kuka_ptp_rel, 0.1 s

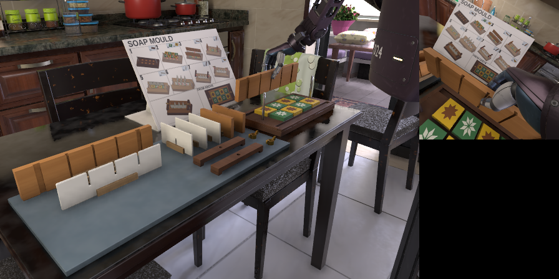R joints 30 114 -102 83 56 31 74, 196 -630 901, 24 17 -96, 81 -58 9, 11, tips 12 28 105, 17 52 106, 4 51 105, -11 48 102, -23 48 92. Torso joints 672. Base. Camera 349 471 1166, 4 -91 -42, -100 -4 -1

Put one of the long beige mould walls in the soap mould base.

PTP_REL {A1 -0.02, A2 -2.86, A3 -2.56, A4 -4.88, A5 0.48, A6 3.06, A7 1.26}
GRIP(0.0)
